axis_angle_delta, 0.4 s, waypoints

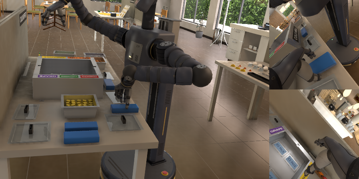R 492 -332 342, 0 0 -100, 100 0 0, 96, tips 15 -12 123, 21 106 124, 4 106 125, -13 107 122, -28 104 102. L 303 225 27, 0 1 -100, 30 95 1, 66, tips 15 -6 124, 24 -87 125, 6 -87 125, -10 -40 66, -22 -39 60. Base. Camera 998 1313 576, -53 -77 -34, -84 54 9

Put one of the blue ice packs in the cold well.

right position: 0.0 0.0 0.0
left position: 0.0 0.0 -1.9; rotation: -0.80 0.25 0.54 0.1; gripper: 6.6; thumb: 0.0 0.0 0.0; index: 0.0 0.0 0.0; middle: 0.0 0.0 0.0; ring: 0.0 0.0 0.1; little: 0.0 0.0 0.0
